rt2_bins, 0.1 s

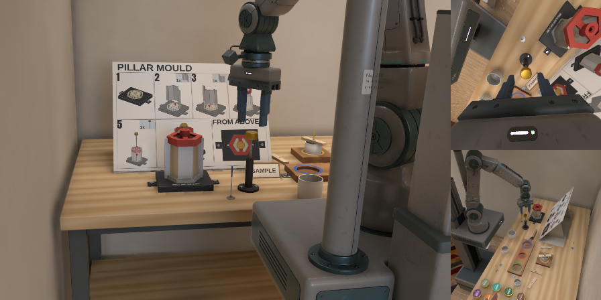R 384 170 992, 0 1 -100, 76 65 0, 49. Base. Camera -692 461 1239, 94 -20 -28, -20 -98 4

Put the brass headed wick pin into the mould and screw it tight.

0 129 128 123 128 130 137 149 128 128 128
